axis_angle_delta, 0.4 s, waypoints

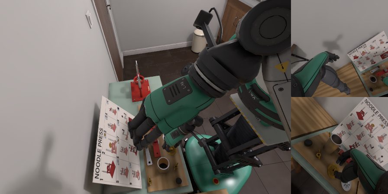R 427 18 61, 1 0 -100, 98 18 1, 24, tips 15 27 124, 24 66 125, 7 66 125, -10 40 65, -21 39 60. L 512 155 562, 0 0 -100, -100 0 0, 96, tips 15 12 123, 21 -106 124, 4 -106 125, -13 -107 122, -28 -104 102. Base. Camera 553 306 837, -4 -66 -75, -98 17 -9

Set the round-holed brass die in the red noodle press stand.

right position: 0.1 -0.5 -3.2; rotation: -0.01 -0.03 1.00 0.7; gripper: 2.6; thumb: 0.0 -0.2 0.0; index: 0.0 0.1 0.0; middle: 0.0 0.1 0.0; ring: 0.0 0.0 0.0; little: 0.0 0.1 0.1
left position: 0.0 0.0 0.0
base: 0.0 0.0 0.0
